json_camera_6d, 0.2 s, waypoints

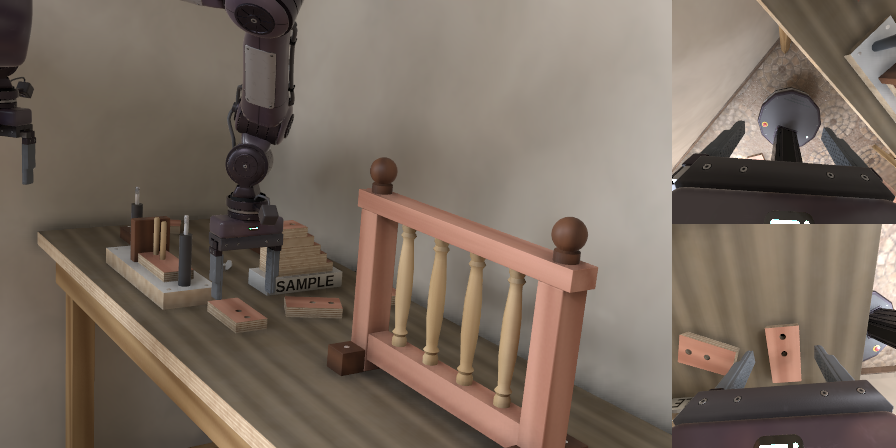R -150 104 1515, -7 97 24, -85 7 -52, 85. L -608 -92 1684, -7 97 24, 94 14 -30, 110. Base. Camera 540, 7 -97 -24
{"right": {"position": [-0.150, 0.104, 1.515], "rotation": [0.523, 0.239, -0.818, -0.850, 0.070, -0.523], "gripper": 0.085}, "left": {"position": [-0.608, -0.092, 1.684], "rotation": [0.323, -0.206, 0.924, 0.944, 0.139, -0.300], "gripper": 0.110}, "base": [0.000, 0.000, 0.000]}

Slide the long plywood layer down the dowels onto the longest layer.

{"right": {"position": [-0.151, 0.140, 1.525], "rotation": [0.523, 0.240, -0.818, -0.850, 0.069, -0.523], "gripper": 0.045}, "left": {"position": [-0.608, -0.092, 1.683], "rotation": [0.323, -0.205, 0.924, 0.944, 0.139, -0.300], "gripper": 0.110}, "base": [0.000, 0.000, 0.001]}
